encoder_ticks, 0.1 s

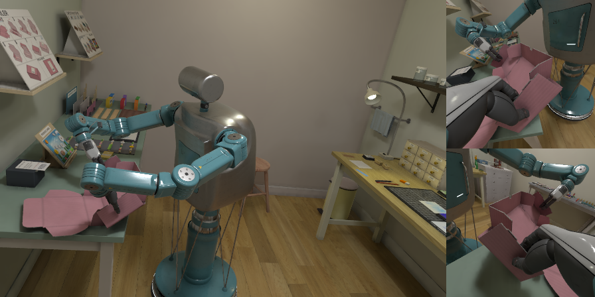R joints 73 29 -47 79 98 -99 -31, 491 -139 902, -42 -2 -91, 10 99 -7, 0, tips 15 40 123, 22 52 124, 4 53 125. L joints 87 24 -60 49 103 -109 -62, 537 197 902, -39 12 -91, 16 98 6, 0, tips 15 -40 123, 21 -51 125, 5 -53 125. Torso joints 220. Base. Camera 912 1225 1570, -57 -74 -34, -81 56 16
2873,2383,1517,2949,3162,916,1700,0,15,40,123,22,52,124,4,53,125,3033,2322,1365,2601,3224,808,1342,0,15,-40,123,21,-51,125,5,-53,125,220,0,0,2048

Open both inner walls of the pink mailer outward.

2870,2387,1520,2958,3160,923,1704,0,20,73,106,19,31,113,5,40,118,3032,2323,1365,2602,3224,808,1342,0,20,-74,105,19,-26,111,4,-40,118,220,0,0,2048
